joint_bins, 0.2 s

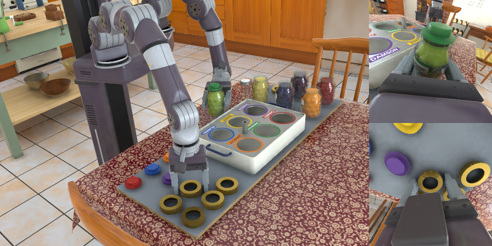R joints 38 65 11 67 0 38 -150, 456 -494 27, -1 1 -100, 92 39 0, 71. L joints -11 41 82 47 -71 -77 -171, 394 -84 73, 17 -97 -17, -98 -18 0, 71. Torso joints 708. Base. Camera 796 -1200 660, -38 79 -48, 92 38 -10

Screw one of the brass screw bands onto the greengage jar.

128 129 128 128 128 128 128 127 128 128 128 128 128 128 128 157 128 128 128 128
